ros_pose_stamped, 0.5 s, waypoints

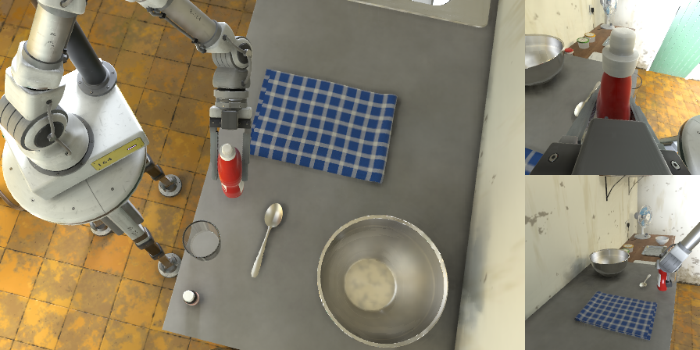R 291 278 151, 72 -48 -50, -55 -83 0, 50. Camera 596 167 1174, -25 16 -96, 52 85 0
pose: {position: {x: 0.2905, y: 0.2777, z: 0.1509}, orientation: {x: 0.830, y: -0.251, z: 0.478, w: 0.143}}
gripper: {position: 0.0501}

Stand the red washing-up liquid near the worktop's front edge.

pose: {position: {x: 0.2800, y: 0.2412, z: 0.1103}, orientation: {x: 0.816, y: -0.292, z: 0.471, w: 0.166}}
gripper: {position: 0.0375}
